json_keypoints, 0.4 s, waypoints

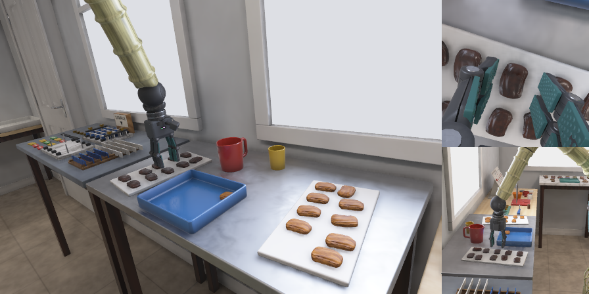R 699 81 65, 2 0 -100, -99 10 -2, 50. Base. Camera 194 -710 391, 67 68 -32, 68 -73 -12
{"arm": {"points": [696.7, 81.2, 184.6, 734.1, 77.6, 65.3, 664.2, 84.6, 63.9]}, "base": [0.0, 0.0, 0.000]}

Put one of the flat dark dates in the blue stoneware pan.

{"arm": {"points": [699.0, 90.3, 176.1, 735.4, 87.3, 56.5, 665.5, 94.8, 55.7]}, "base": [0.1, 0.0, 0.000]}
